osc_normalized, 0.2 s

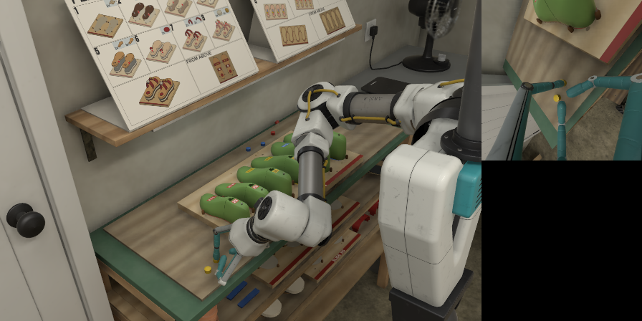R 462 76 21, 65 1 -76, -76 -1 -65, 9, tips 0 0 199, 14 8 146, -14 8 146. Base. Camera -148 606 785, 59 -61 -53, -74 -67 -5

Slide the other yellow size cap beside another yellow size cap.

[0.008, -0.018, 0.057, 0.000, 0.000, 0.000, 0.85, 0.000, 0.000, 0.000, 0.000, 0.000, 0.000, 0.000, 0.000, 0.000, 0.000, 0.000, 0.000]
